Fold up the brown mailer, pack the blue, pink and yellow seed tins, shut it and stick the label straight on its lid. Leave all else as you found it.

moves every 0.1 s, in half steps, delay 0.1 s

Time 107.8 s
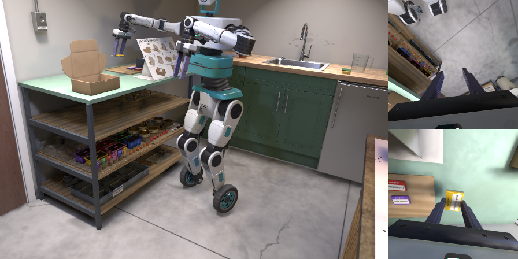C522 R373577778474596503446488417049e448526825 L486579624479597488552500415060e559530589

R536474366499494498500
R535480368
R532486370502498503500e434492427
R529496370505500504500e430490412
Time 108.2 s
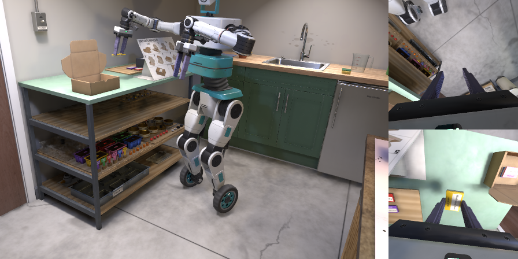C522 R381572749474597502449488415049e435525814 L486578624479597487552500415060e559530589

R522504367508502507500e430492395
R508516368510502507500e435494379
R493522369510502507500
R476526373509502506500
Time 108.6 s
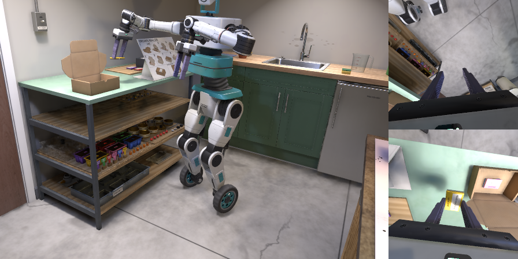C522 R385574720470595509448492415049e420523791 L486579624479597487552500415060e559530589

R459530378509500506500
R443532383509496506500
R435532389509494506500
R434528404506494505500
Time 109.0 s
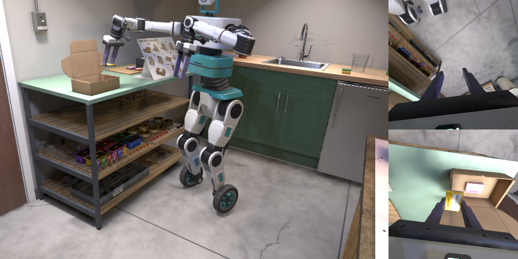C522 R376580694467593517448497414049e414524760 L486578624479597487552500415060e559530589

R437524417505494504500
R446530433504494505500
R469550463
R487570490500496503500
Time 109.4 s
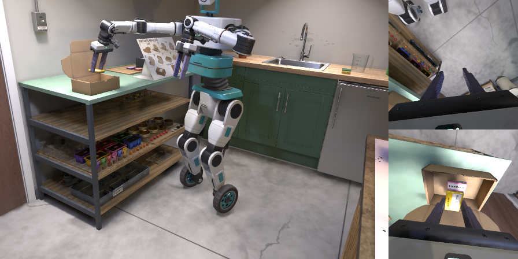C522 R365587677465592520451501413049e419526733 L486579624479597487552500415060e559530589

R492578503
R497570502
R500548500
R500524500500500500519
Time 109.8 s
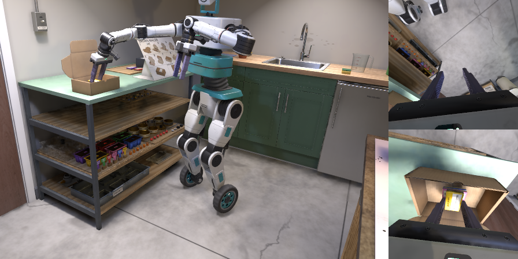C522 R364602677464591520452500412049e421533731 L486579624479597488552500415060e559530589

hold
R498502501
hold
R500500500
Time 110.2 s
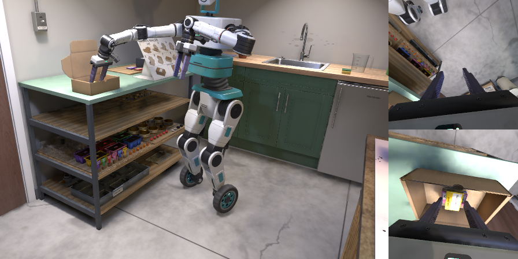C522 R364604677464591520452500412068e421534731 L486579624479597488552500415060e559530589

hold
R500488500
R500452500
R500420500
R501414502
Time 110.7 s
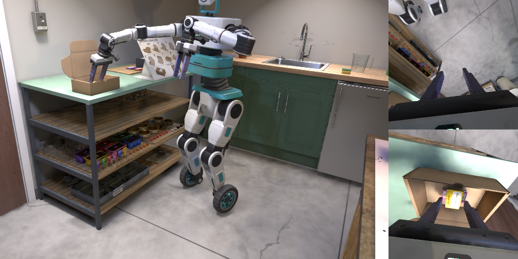C522 R364600677464591520452500412068e420532731 L486579624479597488552500415060e559530589

R501430502
R500462500
hold
hold
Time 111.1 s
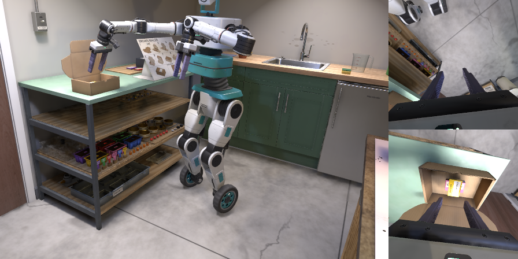C522 R364585677464591520452500412068e420525732 L486578624479597488552500415060e559530589

hold
R540490507495496496489 L499492506504480502490
R581480514491492494500 L497482510506458505500
R601472521488492494478 L497476515509448506480
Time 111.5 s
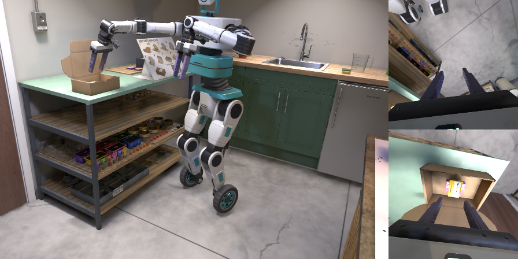C522 R367585677465592518453500412068e419525735 L486578624479597488557502418060e558530589

R618470523486490491500 L497476515510442507500
R631466523486488488494 L494474515512434509500
R638464525486488488500e495498536 L496470518512430509500e480466503
R639464524486488488500e499478554 L496470518513430507500e484456502
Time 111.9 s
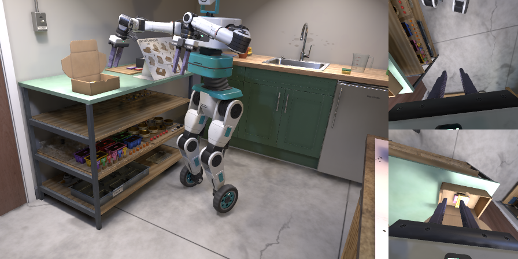C522 R392578682469595505460492409040e415524753 L485573627480597486586511450040e553528589

R639466527486488488500e500468550 L495472516514432509500e482464506
R639464527486488488500e502476536 L495476516512440509500e488464504
R639464524486486488500 L499486508506466505500e496468505
R623470522489488489500 L500496503
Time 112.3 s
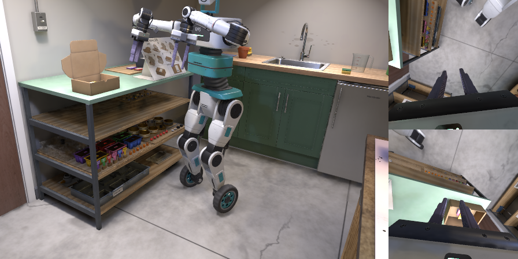C522 R421570688475596492468484407040e415519763 L484566631481597485598519499040e549519590

R571484514494494492500
R522496503 L499500498500500500500
hold
R502500499
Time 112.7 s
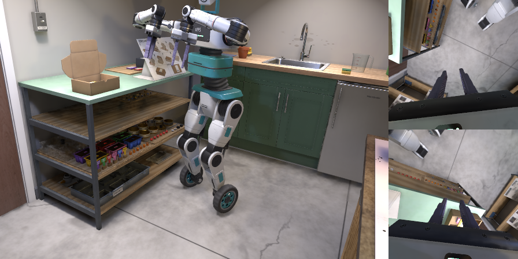C522 R438566691480597485473479406040e415518764 L484566631481597485598520503040e549517591

hold
hold
hold
R502498499
hold
